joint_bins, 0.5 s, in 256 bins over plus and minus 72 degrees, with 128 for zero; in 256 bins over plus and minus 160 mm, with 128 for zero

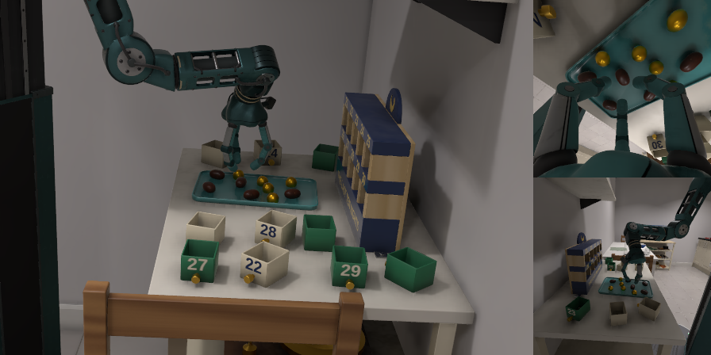R joints -46 14 80 40 -98 88, 287 318 63, 0 0 -100, 79 -61 0, 38, tips 0 -27 152, 23 13 152, -23 14 152. Torso joints 845. Base. Camera 1025 -971 583, -43 83 -35, 87 48 7

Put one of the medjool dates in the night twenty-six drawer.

128 126 123 128 137 127 65 128 128 128 128 128 128 128 128 128 128 128 128 128
